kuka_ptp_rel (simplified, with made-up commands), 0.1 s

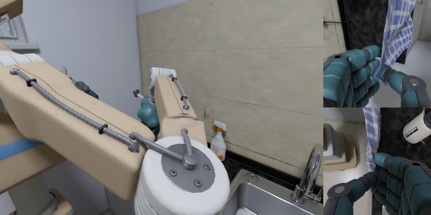R joints 4 71 133 87 -81 50, 374 -275 1197, 20 40 -90, 98 -14 15, 0, tips 0 -11 179, 43 6 183, 14 6 183, -14 6 183, -43 6 183. L joints 12 37 139 35 -110 25, 461 298 1199, 54 -1 -84, -83 11 -54, 0, tips 0 12 180, 43 -6 184, 14 -6 184, -14 -6 184, -43 -6 184. Torso joints 724. Camera -59 -652 1515, 76 55 -34, 58 -81 -3

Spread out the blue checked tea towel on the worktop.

R: PTP_REL {A1 -1.77, A2 -1.43, A3 0.95, A4 -2.02, A5 -0.33, A6 0.16}
L: PTP_REL {A1 -1.55, A2 -0.58, A3 0.09, A4 -0.60, A5 0.02, A6 -0.81}
